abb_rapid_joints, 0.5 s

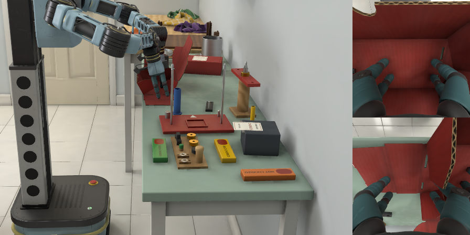R joints 71 43 -91 112 57 -77 -16, 459 -131 29, 26 0 -96, 1 100 0, 82, tips 19 -49 131, 19 49 131, -19 48 131, -19 -49 131. L joints 70 22 -88 91 71 -85 -22, 449 39 17, 0 0 -100, 3 100 0, 83, tips 18 47 131, 19 -52 131, -19 -46 131, -19 50 131. Torso joints 656. Base. Camera 327 -2090 644, 9 93 -35, 100 -9 2
T_ROB_R: MoveAbsJ [71.0,43.2,-91.4,112.2,56.9,-77.5,-16.2], vmax, fine, tool0;
T_ROB_R: g_MoveTo 81.9;
T_ROB_R: Set_thumb [18.6,-49.2,130.7];
T_ROB_R: Set_index [18.6,49.0,130.7];
T_ROB_R: Set_middle [-18.6,48.5,131.3];
T_ROB_R: Set_ring [-18.6,-48.8,131.1];
T_ROB_L: MoveAbsJ [69.9,22.0,-88.2,90.9,71.3,-84.6,-22.4], vmax, fine, tool0;
T_ROB_L: g_MoveTo 83.1;
T_ROB_L: Set_thumb [18.4,47.0,131.4];
T_ROB_L: Set_index [18.6,-52.3,130.8];
T_ROB_L: Set_middle [-18.6,-45.7,131.1];
T_ROB_L: Set_ring [-18.6,49.6,131.2];
Set_torso [655.5];
Set_base [0.0,0.0,0.0];

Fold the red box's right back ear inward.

T_ROB_R: MoveAbsJ [71.0,40.6,-90.9,111.8,56.9,-79.1,-14.5], vmax, fine, tool0;
T_ROB_R: g_MoveTo 82.9;
T_ROB_R: Set_thumb [18.6,-49.4,130.7];
T_ROB_R: Set_index [18.6,49.7,130.6];
T_ROB_R: Set_middle [-18.6,51.4,131.3];
T_ROB_R: Set_ring [-18.6,-49.1,131.1];
T_ROB_L: MoveAbsJ [68.8,21.8,-89.0,89.7,70.6,-83.3,-23.0], vmax, fine, tool0;
T_ROB_L: g_MoveTo 80.6;
T_ROB_L: Set_thumb [18.5,47.9,131.3];
T_ROB_L: Set_index [18.6,-49.0,130.6];
T_ROB_L: Set_middle [-18.6,-45.9,132.0];
T_ROB_L: Set_ring [-18.6,48.4,131.2];
Set_torso [654.3];
Set_base [0.0,0.1,0.0];
